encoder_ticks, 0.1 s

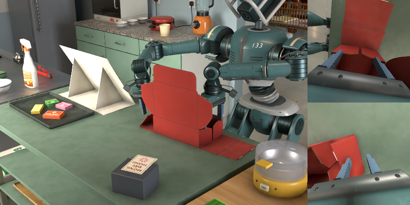R joints 82 45 -82 86 -86 86 -145, 517 -219 50, -2 20 -98, 8 -98 -20, 45. L joints 102 31 -102 95 -80 83 -23, 469 111 88, -1 -1 -100, 100 7 -1, 93. Torso joints 359. Base. Camera 1680 1145 777, -62 -70 -36, -74 67 -3
2983,2565,1113,3022,1069,3022,393,45,3205,2397,889,3134,1143,2995,1787,93,359,0,0,2048

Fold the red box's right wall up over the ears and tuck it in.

2959,2546,1105,3023,1053,2993,409,67,3190,2395,877,3135,1129,2980,1787,94,358,0,0,2048
